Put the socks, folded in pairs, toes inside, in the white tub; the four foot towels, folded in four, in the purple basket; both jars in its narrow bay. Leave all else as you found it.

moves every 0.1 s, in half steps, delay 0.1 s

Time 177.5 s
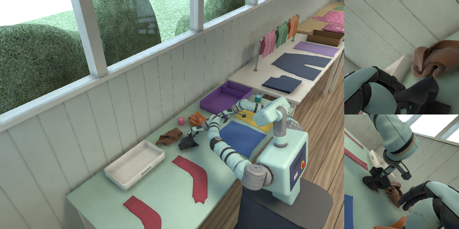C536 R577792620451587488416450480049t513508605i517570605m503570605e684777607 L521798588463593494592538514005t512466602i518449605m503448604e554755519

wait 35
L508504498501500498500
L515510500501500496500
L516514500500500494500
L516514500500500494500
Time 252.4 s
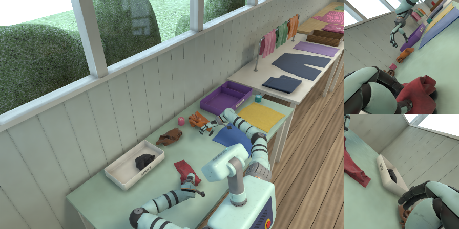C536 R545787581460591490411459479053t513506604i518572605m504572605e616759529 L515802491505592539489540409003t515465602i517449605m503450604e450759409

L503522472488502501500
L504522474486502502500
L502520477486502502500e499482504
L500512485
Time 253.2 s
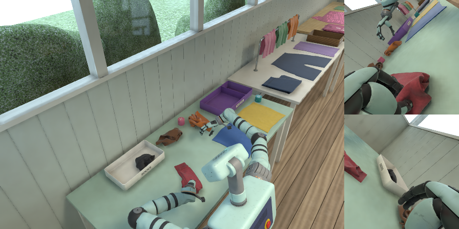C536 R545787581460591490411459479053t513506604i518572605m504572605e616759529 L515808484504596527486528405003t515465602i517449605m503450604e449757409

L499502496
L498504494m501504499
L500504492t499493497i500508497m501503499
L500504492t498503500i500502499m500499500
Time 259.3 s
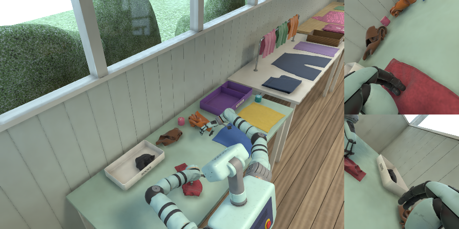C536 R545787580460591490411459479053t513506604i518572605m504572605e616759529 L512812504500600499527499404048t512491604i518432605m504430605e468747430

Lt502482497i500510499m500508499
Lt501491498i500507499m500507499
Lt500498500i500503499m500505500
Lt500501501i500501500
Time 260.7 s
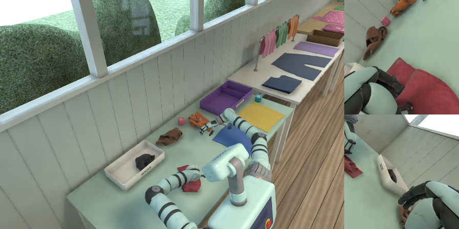C536 R545787580460591490411459479053t513506604i518572605m504572605e616759529 L512812504500600501527501404009t514468602i517448604m504445604e467748430

Lt501488496i500510497m500505499
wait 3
L499508498502500501500t501487496i500510497
Lm500505499
Lt501487495i499511496
L499508498t501486495
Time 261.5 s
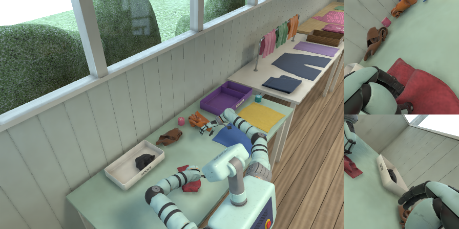C536 R545787580460591490411459479053t513506604i518572605m504572605e616759529 L512812505499600502527502404008t513468603i518448605m504446604e467748430

Lm500506498
hold
hold
Li500512496
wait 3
L499502496
L499498496
L499492498502500499500
L499488498
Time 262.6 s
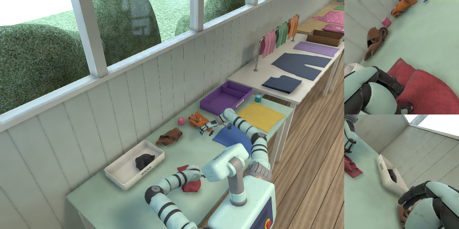C536 R545787581460591490411459479053t513506604i518572605m504572605e616759529 L512811505499600502527502404007t513468603i517448605m503448605e467747430

L499484498502500501500
L499482498
L499480498
L499478498502500499500
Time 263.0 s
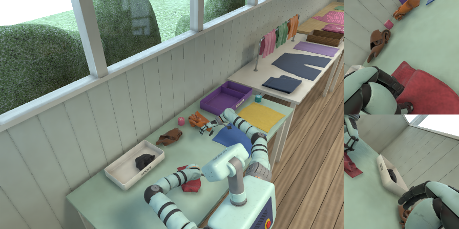C536 R545787581460591490411459479053t513506604i518572605m504572605e616759529 L512808505499600503527503404007t513468603i517448605m503448605e467745430

L499476498
L498476499502500501500
L498474499
L498472499
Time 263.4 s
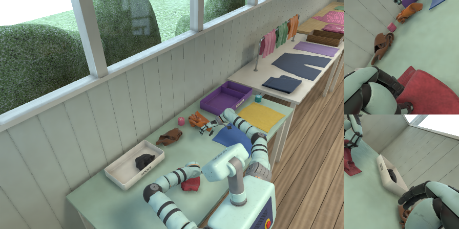C536 R545787581460591490411459479053t513506604i518572605m504572605e616759529 L511802505499600504527505404007t513468603i517448605m503448605e466742429

L498468499502500499500
L498466499
L498466499502500501500
L498468499
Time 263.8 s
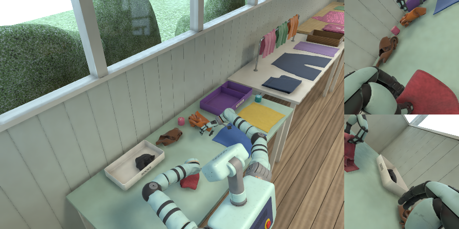C536 R545787581460591490411459479053t513506604i518572605m504572605e616759529 L511796505499600505527505404007t513468603i517448605m503448605e465738428

L498480499
L499494498502500499500
hold
hold
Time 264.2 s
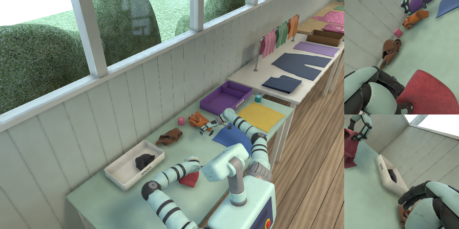C536 R545787581460591490411459479053t513506604i518572605m504572605e616759529 L510791505498600507527507404007t513468603i517448605m503448605e465735427

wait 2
L498478499502498501500
L496456499504496501500
L493448498504496501500
L489450497504494501500e499464490
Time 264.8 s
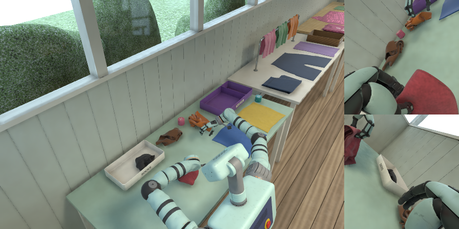C536 R545787581460591490411459479053t513506604i518572605m504572605e616759529 L510787506498600508528509404007t513468603i517448605m503448605e465733427

L485456498504494501500
L485460498504494501500
L483466498505494503500
L483472498505492503500
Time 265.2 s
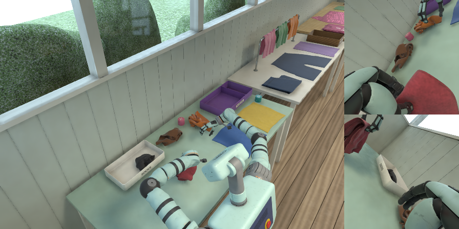C536 R545787581460591490411459479053t513506604i518572605m504572605e616759529 L507777506497599511532512406007t513468603i517448605m503448605e465726424

L481476497504492501500
L476480496504492501500
L472482495503490503500
L469484494503488503500
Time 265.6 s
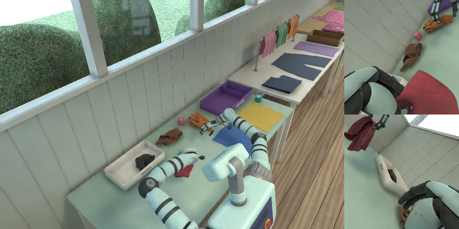C536 R545787581460591490411459479053t513506604i518572605m504572605e616759529 L502771506495599514537515409007t513468603i517448605m503448605e463723422

L464484491505488503500
L460486490504488501500
L456486489504486501500
L451488488503484503500
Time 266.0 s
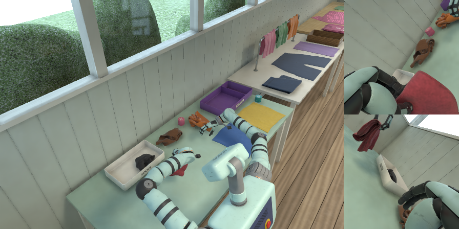C536 R545787581460591490411459479053t513506604i518572605m504572605e616759529 L494768505492598516545518413007t513468603i517448605m503448605e461721419

L449490486503484503500
L445490486503484503500i500512496
L442492484503482503500
L440494485502480501500
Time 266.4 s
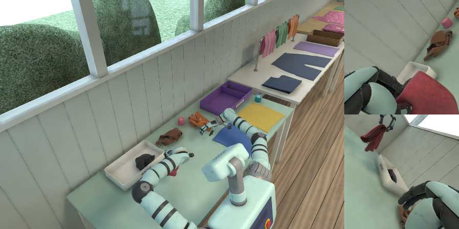C536 R545787581460591490411459479053t513506604i518572605m504572605e616759529 L482765502488598517555521419007t512468603i518448605m503448605e458719414

L438496485503480503500t502485495m500506498
L440498485503482503500
L462498489502490501500t503485494i499512496
L488498495t503484494
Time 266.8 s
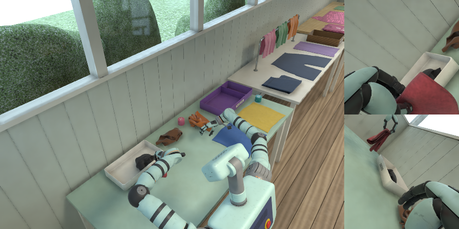C536 R545787581460591490411459479053t513506604i518572605m504572605e616759529 L468764499484597517566524429007t512468603i518449605m503447605e455719409

Li499513495m501507497
L501500498
hold
hold
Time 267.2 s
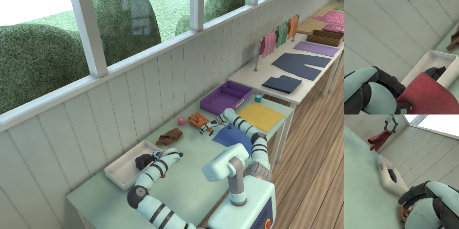C536 R545787581460591490411459479053t513506604i518572605m504572605e616759529 L467764499483597518567524429007t512468604i518449605m504447605e454719409

hold
hold
B505499500
B516497501
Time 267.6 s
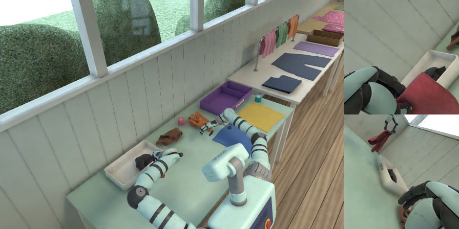C536 R545787581460591490411459479053t513506604i518572605m504572605e616759529 L467764499483597517567524429007t512468604i518449605m504447605e454719409

B528495501
B533494501
B528495501
B516497500
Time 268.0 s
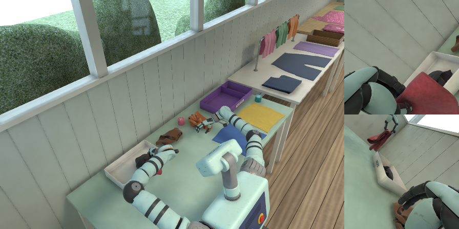C536 R537787589460591490411459478053t513506604i518572605m504572605e609759538 L459765508483597517567524430007t512468604i518449605m504447605e448719417

hold
hold
hold
hold
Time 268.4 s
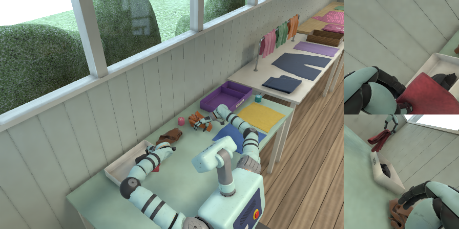C536 R536786592460591490411459478053t513506604i518572605m504572605e607759541 L458763510483597518567525430007t512468604i518449605m504447605e445719420

hold
hold
hold
hold
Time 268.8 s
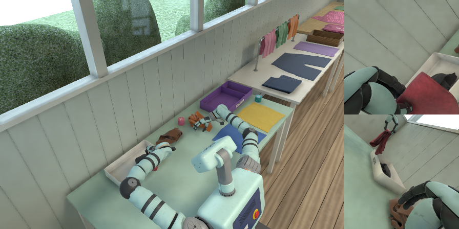C536 R535787592460591490411459478053t513506604i518572605m504572605e607759541 L457764511483597517567524430007t512468604i518449605m504447605e445719420

hold
hold
hold
hold
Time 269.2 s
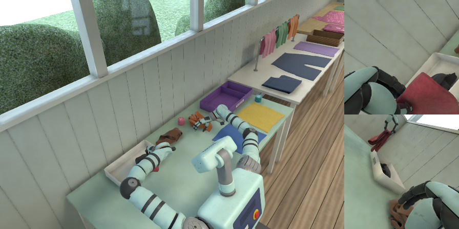C536 R535787592460591490411459478053t513506604i518572605m504572605e607759541 L457764511483597517567524430007t512468604i518449605m504447605e445719420

hold
hold
hold
hold
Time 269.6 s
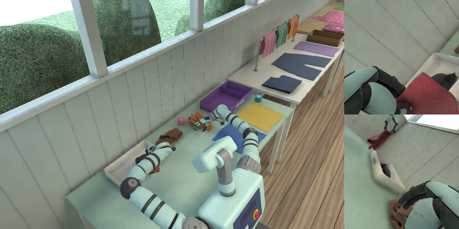C536 R535787592460591490411459478053t513506604i518572605m504572605e607759541 L457764511483597517567524430007t512468604i518449605m504447605e445719420

hold
hold
hold
hold
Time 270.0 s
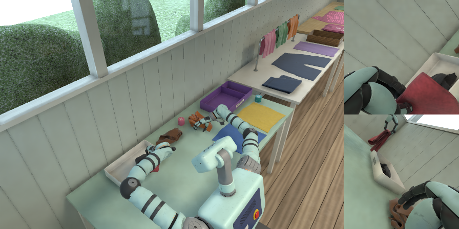C536 R535787592460591490411459478053t513506604i518572605m504572605e607759541 L457764511483597517567524430007t512468604i518449605m504447605e445719420

hold
hold
hold
hold
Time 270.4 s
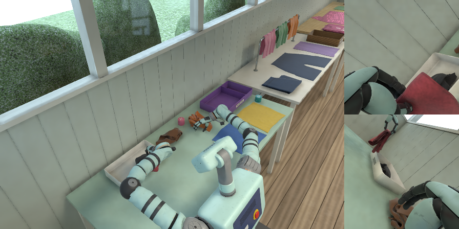C536 R535787592460591490411459478053t513506604i518572605m504572605e607759541 L457764511483597517567524430007t512468604i518449605m504447605e445719420

hold
hold
hold
hold
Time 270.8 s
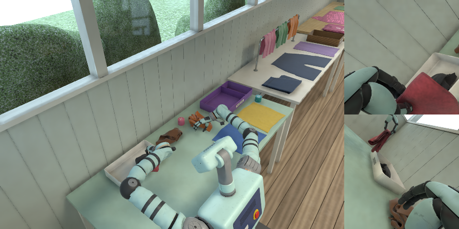C536 R535787592460591490411459478053t513506604i518572605m504572605e607759541 L457764511483597517567524430007t512468604i518449605m504447605e445719420

hold
hold
hold
hold
